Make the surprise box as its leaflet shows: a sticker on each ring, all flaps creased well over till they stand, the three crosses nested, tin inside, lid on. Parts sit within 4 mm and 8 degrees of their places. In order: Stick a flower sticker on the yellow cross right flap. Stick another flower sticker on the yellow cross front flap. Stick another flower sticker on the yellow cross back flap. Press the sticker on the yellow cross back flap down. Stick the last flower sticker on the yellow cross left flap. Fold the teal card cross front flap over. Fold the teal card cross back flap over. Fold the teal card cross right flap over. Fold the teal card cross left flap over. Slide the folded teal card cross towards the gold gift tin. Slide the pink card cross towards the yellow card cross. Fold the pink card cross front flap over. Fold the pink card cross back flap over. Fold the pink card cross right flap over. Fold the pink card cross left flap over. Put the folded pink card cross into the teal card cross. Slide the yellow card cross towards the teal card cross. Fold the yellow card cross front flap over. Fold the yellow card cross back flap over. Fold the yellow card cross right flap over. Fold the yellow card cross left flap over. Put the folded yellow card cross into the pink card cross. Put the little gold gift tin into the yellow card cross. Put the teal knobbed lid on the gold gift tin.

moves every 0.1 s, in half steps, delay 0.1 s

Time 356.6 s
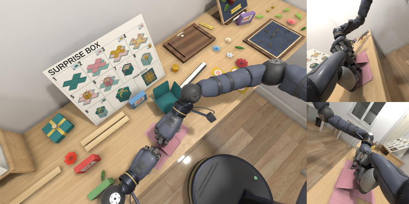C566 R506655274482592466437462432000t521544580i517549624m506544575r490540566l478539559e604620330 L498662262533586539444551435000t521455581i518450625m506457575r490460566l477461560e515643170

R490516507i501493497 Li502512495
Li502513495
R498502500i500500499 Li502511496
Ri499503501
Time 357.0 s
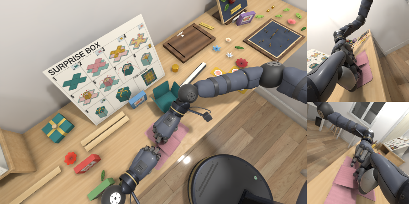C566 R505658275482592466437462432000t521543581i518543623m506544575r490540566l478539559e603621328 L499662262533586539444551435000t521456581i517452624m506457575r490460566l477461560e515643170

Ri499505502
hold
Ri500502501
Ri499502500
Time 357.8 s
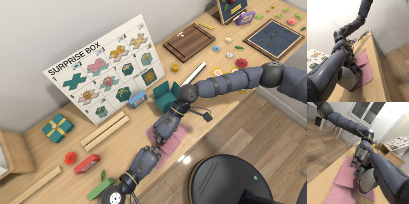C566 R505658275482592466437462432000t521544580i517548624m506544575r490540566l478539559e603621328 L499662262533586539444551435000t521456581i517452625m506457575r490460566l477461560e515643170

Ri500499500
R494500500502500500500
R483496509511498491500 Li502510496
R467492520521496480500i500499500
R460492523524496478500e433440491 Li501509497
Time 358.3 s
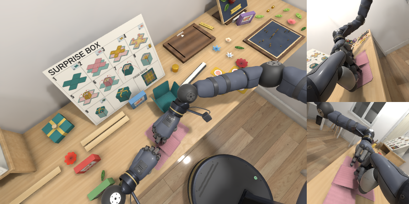C566 R504657276484594469437466430000t521544580i517548625m506544575r490540566l478539559e600619328 L499662262533586539444551435000t521456581i518452624m506457575r490460566l477461560e515643170

R460492523526498478500e433440485
R460490525529498480500
R458494529529498482500 Li502510496
R454498531529498482500
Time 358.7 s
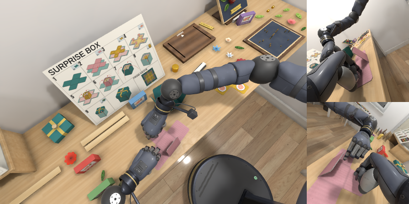C566 R496655282501599488435492424000t521544580i517547624m506544575r490540566l478539559e586607324 L499662262533586539444551435000t521456581i517451625m506457575r490460566l477461560e515643170

R454500531531498482500 Li502511496
R454498529531498484500
R456502527527500486500 Li501511495
R471518520517500491500 Li501512495
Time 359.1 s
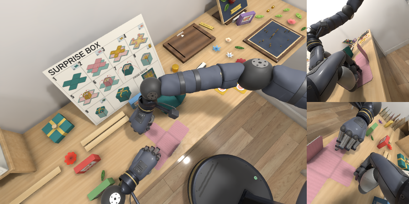C566 R487655289514598511437518425000t521544580i517547624m506544575r490540566l478539559e571598312 L498662262533586539444551435000t521456581i517451625m506457575r490460566l477461560e515643170

R489532509
R498536504
R500528502 Li502513495
R500516496
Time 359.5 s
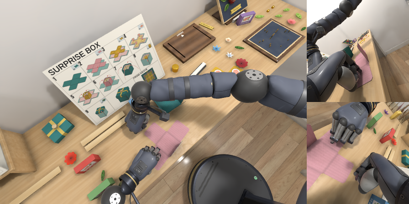C566 R484660292518597518438526426000t521544580i517547624m506544575r490540566l478539559e565598303 L499662262533586539444551435000t521456581i517451625m506457575r490460566l477461560e515643170

R502506494
R508504493i500502501
R509504491
R509504491i499503501
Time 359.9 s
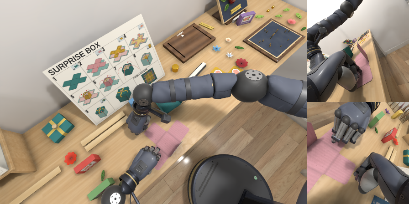C566 R485661291518597518438526426000t521544580i518546624m506544575r490540566l478539559e566599305 L499662262533586539444551435000t521456581i517452625m506457575r490460566l477461560e515643170

R511504489i499504501 Li502511496
R511504489
R507502489e505494510
R503496490 Li502509496
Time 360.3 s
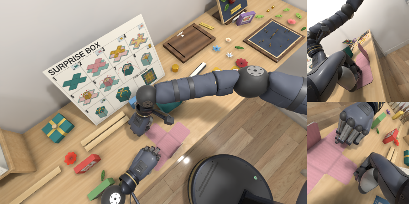C566 R487661290518597519437526427000t521544580i518546624m506544575r490540566l478539559e569599309 L499662262533586539444551435000t521456580i518455624m506457575r490460566l477461560e515643170

R501492488
R501488490 Li500507497
R502484496 Li498507497
R502478498i500502501
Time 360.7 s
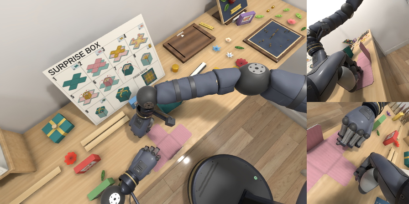C566 R488660288518597519438526426000t521544580i517546624m506544575r490540566l478539559e569598310 L498662262533586539444551435000t521456580i520456623m506457575r490460566l477461560e515643170

R504474496 Li500504498
R508472493
R508474493 Li499503499
R494486504
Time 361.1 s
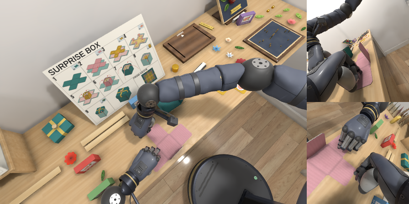C566 R489654287518597519438526426000t521544580i517548625m506544575r490540566l478539559e570595313 L499662261533586539444551435000t521457580i518456623m506457575r490460566l477461560e515643170

R479502520 Li499503498
R472524524 Li500504498
R473542520 Li499501499
R483542511
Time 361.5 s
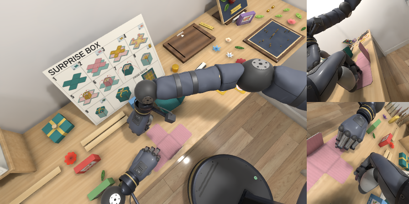C566 R486655290518597518438526426000t521544580i517548625m506544575r490540566l478539559e567596307 L499662261533586539444551435000t521456581i518456623m506457575r490460566l477461560e515643170

R494534504
R498518502 Li499500499
R498508502 Li498499500
Li498498500
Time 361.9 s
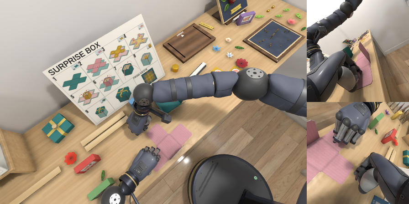C566 R485660291518597518438526426000t521544580i517548625m506544575r490540566l478539559e566598306 L499662261533586539444551435000t521456581i518455623m506457575r490460566l477461560e515643170

Li498497500
hold
Li498499500
R496504502 Li498498500
R496504504
R496504502 Li498497500
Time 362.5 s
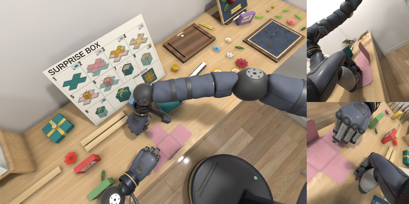C566 R485660291518597518438526426000t521544580i517548625m506544575r490540566l478539559e566598305 L498662261533586539444551435000t521456581i518454624m506457575r490460566l477461560e515643170

Li497497500
Li497496500
Li497495501
R500500506500506500500 Li497495501
R505496512500516500500 Li497494501
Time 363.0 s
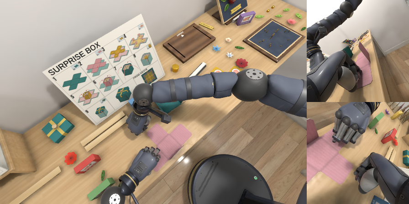C566 R485660291518597518438526426000t521544580i517548625m506544575r490540566l478539559e566598305 L498662261533586539444551435000t521456581i517454624m506457575r490460566l477461560e515643170

R507500514500518500500 Li496494501
R505512510 Li496493501
R502518502 Li496492501
R502512496 Li496492501
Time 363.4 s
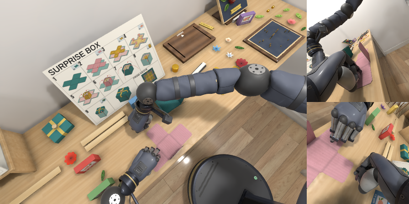C566 R486661293519597517431526433000t521544580i517548625m506544575r490540566l478539559e569599309 L498662261533586539444551435000t521456581i517453624m506457575r490460566l477461560e515643170

R506508494 Li496492501
R510506493e507496512 Li496492501
R511506491i499503501 Li496492501
R511506489
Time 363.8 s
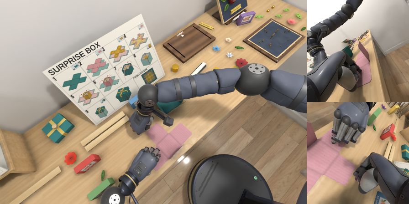C566 R488661291519597517431526433000t521544580i518546624m506544575r490540566l478539559e570599311 L498662261533586539444551435000t521456581i516448626m506457575r490460566l477461560e515643170

R511506487i499504501
R509506487
R507502485
R507496485
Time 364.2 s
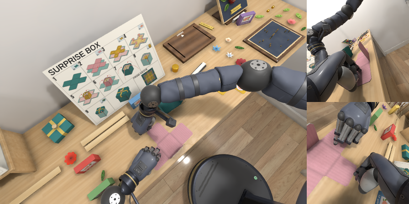C566 R489661291519597517430526433000t521544580i518545624m506544575r490540566l478539559e571599313 L498662261533586538444551435000t521456581i517449625m506457575r490460566l477461560e515643170

R505490486 Li497495500
R503486484 L500514502498498502500
R505482484i499505502 Li497496500
R507478481
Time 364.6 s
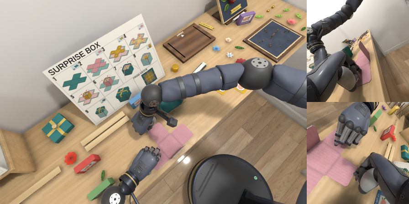C566 R490659290519597518430526433000t521544580i518545623m506544575r490540566l478539559e572598314 L499662261533586538444551435000t521456581i517449625m506457575r490460566l477461560e515643170

R510474477i499507502 Li497496500
R512472475 Li497496500
R514476475i499507502 Li497496500
R516480475 Li497496500
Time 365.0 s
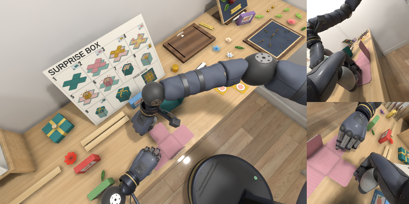C566 R491653288519597517430526433000t521544580i518544623m506544575r490540566l478539559e573595316 L499662261533586538444551434000t521456581i517449625m506457575r490460566l477461560e515643169

R507488485i498508503 Li497496500
R490500505i498510504
R476518522i498509503 Li497497500
R466540533 Li497497500
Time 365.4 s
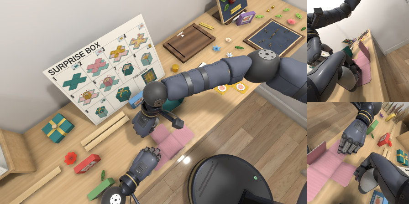C566 R492649286519597517431526433000t521544580i517549625m506544575r490540566l478539559e573593317 L499662261532586539444551434000t521456581i517449625m506457575r490460566l477461560e515643169

R472550530i500498499
R487550513i500498499
R496538502i500499500e497512492
R498520502i500502501 Li497498500
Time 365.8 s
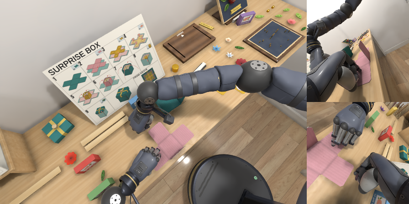C566 R487659291520597517431526432000t521544580i517547624m506544575r490540566l478539559e570598311 L498662261533586539444551434000t521456581i517449625m506457575r490460566l477461560e515643169

Ri500502501
R498502502 Li498498500
Ri500499500
R504498502500504500500
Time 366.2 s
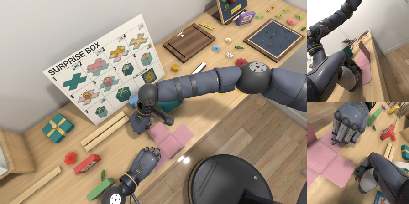C566 R487660291520597517431526433000t521544580i517548625m506544575r490540566l478539559e570598311 L499662261533586539444551434000t521456581i517449625m506457575r490460566l477461560e515643169

R518494501500508500500 Li498498500
R522486498498508500500
R518474493492506501500 Li498499499
R515466489484502503500
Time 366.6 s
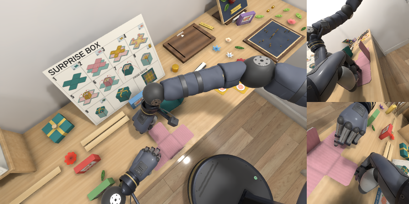C566 R491658291520597515427525436000t521544580i517548625m506544575r490540566l478539559e573598316 L499662261533586539444551434000t521456581i517449625m506457575r490460566l477461560e515643170

R519468485477500510500
R525474480473502516500
R532478474471504520500e562524548
R532484474471504518500i500499500e559526540
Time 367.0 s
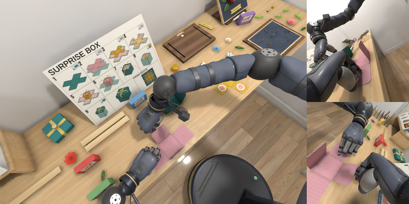C566 R496650286510599497425506434000t521544580i517548625m506544575r490540566l478539559e581599324 L499662261533586539444551434000t521456581i517450625m506457575r490460566l477461560e515643170

R524494478473502512500e546528525 L498516502
R519500483476502506500
R517500483478504504500
R515502485478504504500 Li498498500
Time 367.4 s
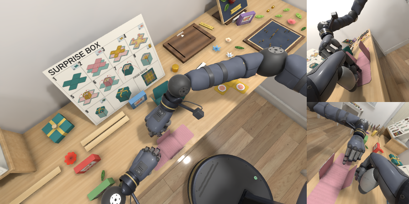C566 R501648280502598478424487437000t521544580i517547624m506544575r490540566l478539559e592605330 L499662261533586539444551435000t521456581i517450625m506457575r490460566l477461560e515643170

R513506487476504504500i500501500
R513508489478504504500
R513508489478504506500i499502501
R515512487476504504500
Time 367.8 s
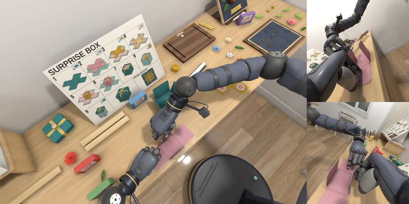C566 R505649276497593462422474442000t521544580i518546624m506544575r490540566l478539559e598612331 L499662261533586539444551435000t521456581i517450625m506457575r490460566l477461560e515643170

R519522483472506498500i499503501
R518528479476506496500
R518530479486502495500
R515530483
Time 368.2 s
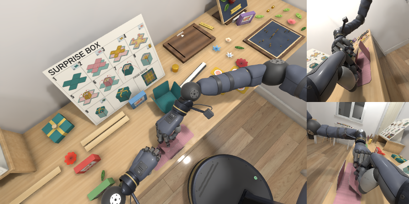C566 R509653271496585447420466451000t521544580i517549625m506544575r490540566l478539559e605620330 L499662261533586539444551435000t521456581i517450625m506457575r490460566l477461560e515643170

R511530485
R505524492i500499500
hold
R498504500
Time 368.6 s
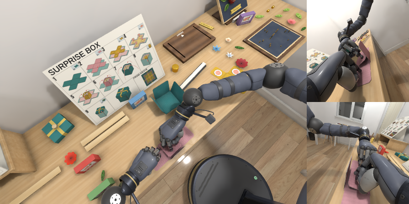C566 R512658268497584446420465451000t521544580i517549625m506544575r490540566l478539559e607624329 L499662261533586539444551435000t521456581i517450625m506457575r490460566l477461560e515643170

Ri500499500
hold
Ri500499500
Ri500499500 Li498498500
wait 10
R502502506502502498500
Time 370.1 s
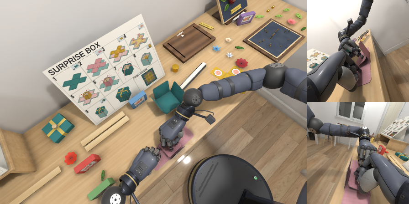C566 R512658268497584446420466451000t521544580i517548624m506544575r490540566l478539559e607624329 L499662261533586539444551435000t521456581i517449625m506457575r490460566l477461560e515643170

R520492523512510497500
R539482539522518496500e548442551 Li498498500
R550476547526524494500e556430554
R550478547526524494500
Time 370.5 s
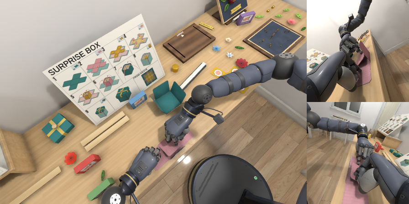C566 R518655274494590457415473456000t521544580i517547624m506544575r490540566l478539559e612617334 L499662261533586539444551435000t521456581i517449625m506457575r490460566l477461560e515643170

R539486535521526490500
R526494526515528487500
R518500521511530483500
R515500519511532483500
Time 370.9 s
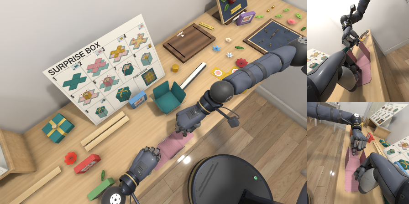C566 R526653282494596472405485471000t521544580i517547624m506544575r490540566l478539559e622607341 L499662261533586539444551435000t521456581i517449625m506457575r490460566l477461560e515643170

R515502517509532483500
R515502517509532483500
R515504517509532483500
R513504515509532483500
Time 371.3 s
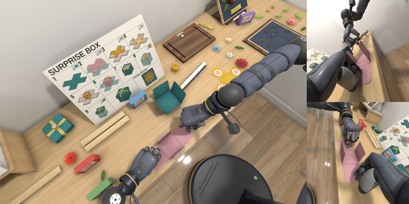C566 R531653286500598480400499495000t521544580i517547624m506544575r490540566l478539559e623606342 L499662261533586539444551434000t521456581i517449625m506457575r490460566l477461560e515643170

R513504515509532483500
R511504513509532483500
R507504512507532483500
R505504508505532482500
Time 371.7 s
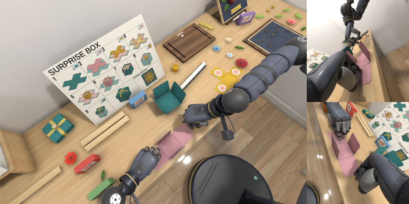C566 R534654289507599485403510520000t521544580i517547624m506544575r490540566l478539559e620606341 L499662261533586539444551434000t521456581i517449625m506457575r490460566l477461560e515643170

R505506508503532482500e467496492
R503506508503532484500e467494492
R503506508505532484500e465496491
R504508506505530484500
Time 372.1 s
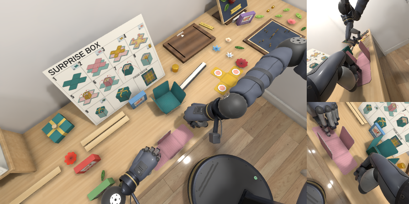C566 R536654290516598485413521544000t521544580i517547624m506544575r490540566l478539559e613605340 L499662261533586539444551434000t521456581i517449625m506457575r490460566l477461560e515643170

R504522504501518490500
R502536504
R500534504
R496526502
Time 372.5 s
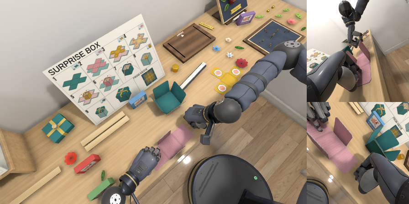C566 R537659291520597484420526554000t521544580i517547624m506544575r490540566l478539559e610607338 L499662261533586539444551434000t521456581i517449625m506457575r490460566l477461560e515643170

R492516499
R492506495
R489506493
R487506493
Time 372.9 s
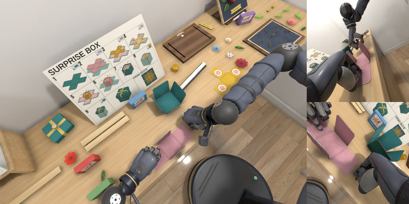C566 R536661290520597484420525554000t521544580i518545624m506544575r490540566l478539559e609609337 L499662261533586539444551434000t521456581i517449625m506457575r490460566l477461560e515643170

R485504491
R485504489i499504501
R487504491
R490502495
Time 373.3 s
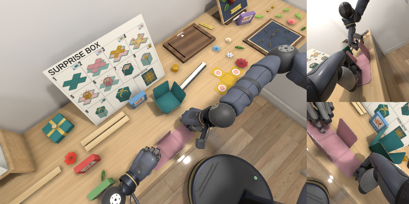C566 R534662289520597484420526554000t521544580i518544623m506544575r490540566l478539559e606609336 L498662261532586539444551434000t521456581i517450625m506457575r490460566l477461560e515643170

R489496493
R489490493i499505502
R489486493i499506502 Li498496500
R491482493i499506502
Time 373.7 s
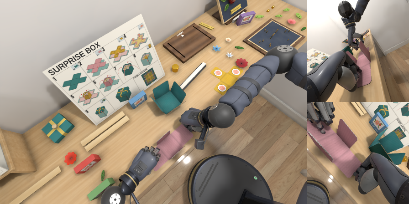C566 R533660288521597484420526554000t521544580i518545624m506544575r490540566l478539559e605609335 L498662261532586539444551434000t521456581i517451625m506457575r490460566l477461560e515643170

R487476491i499507502 Li498495501
R483470489i499507502
R479468487i499507502 Li498494501
R481472485e478482496 Li498493501
